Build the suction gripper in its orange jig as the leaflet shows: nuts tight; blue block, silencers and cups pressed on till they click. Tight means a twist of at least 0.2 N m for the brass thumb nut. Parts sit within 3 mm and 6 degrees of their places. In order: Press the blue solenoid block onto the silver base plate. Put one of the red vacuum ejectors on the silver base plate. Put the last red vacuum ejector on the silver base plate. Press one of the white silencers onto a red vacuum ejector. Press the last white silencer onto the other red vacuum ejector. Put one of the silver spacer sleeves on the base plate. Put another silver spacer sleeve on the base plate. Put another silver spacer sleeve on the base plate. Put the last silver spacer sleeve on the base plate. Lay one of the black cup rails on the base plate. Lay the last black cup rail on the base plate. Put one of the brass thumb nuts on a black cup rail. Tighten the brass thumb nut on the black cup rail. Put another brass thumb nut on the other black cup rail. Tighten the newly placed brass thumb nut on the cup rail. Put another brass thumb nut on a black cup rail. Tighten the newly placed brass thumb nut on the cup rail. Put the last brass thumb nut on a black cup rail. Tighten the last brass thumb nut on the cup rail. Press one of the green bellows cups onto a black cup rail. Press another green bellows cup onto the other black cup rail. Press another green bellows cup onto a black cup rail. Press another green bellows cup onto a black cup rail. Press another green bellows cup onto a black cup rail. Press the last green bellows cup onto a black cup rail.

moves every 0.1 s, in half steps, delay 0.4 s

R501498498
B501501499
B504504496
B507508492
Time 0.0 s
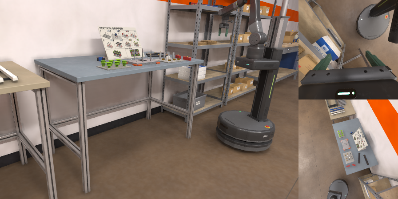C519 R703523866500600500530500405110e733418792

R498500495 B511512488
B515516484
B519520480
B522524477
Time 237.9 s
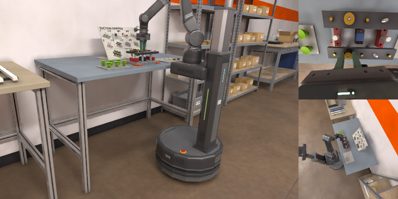C519 R490551673500600500571500570024e547420662

R502498501500612500500
R502498501500612500500
R502498501500610500500
R502498501500610500500
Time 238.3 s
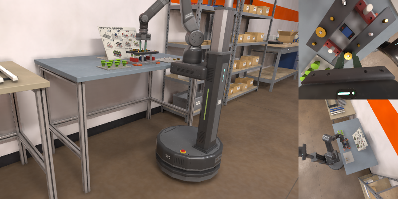C519 R490551673500600500600500495024e547420662

R502498501500610500500
R502498501500610500500
R502498501500610500500
R502498501500612500500
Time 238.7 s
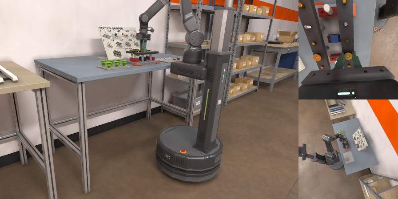C519 R490551673500600500563500423024e547420662

R502498501500612500500
R502498501500610500500
R502498501500610500500
R502498501500610500500
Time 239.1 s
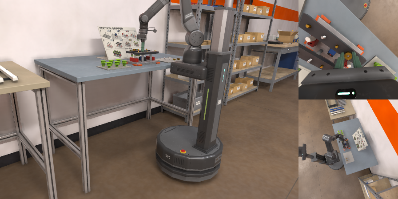C519 R490551673500600500485500401024e547420662

R502498501500610500500
R502498501500610500500
R502498501500612500500
R502498501500612500500
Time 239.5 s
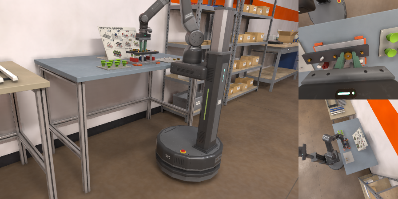C519 R490551673500600500417500444024e547420662

R502498501500610500500
R502498501500610500500
R502500501500610500500
R502500501502602501500
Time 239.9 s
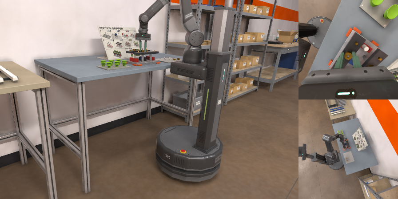C519 R490551673501600500403501524024e547420662

R502498501502564501500
R502498501500524500500
hold
hold
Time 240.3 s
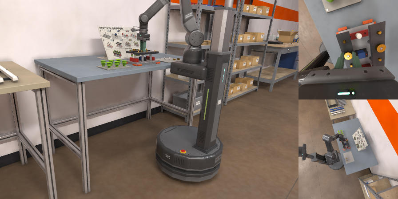C519 R490551673501600500452500588024e547420662

R502498501500500500510
hold
hold
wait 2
R502500501
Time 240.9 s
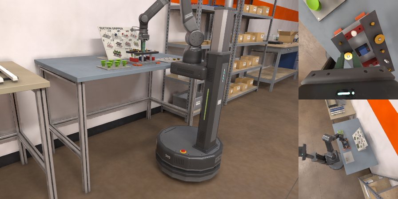C519 R490551673500600500470500595023e547420662

R502500501500474500500
R502500501500430500500
R502500501500400500500
R502498501499392502500
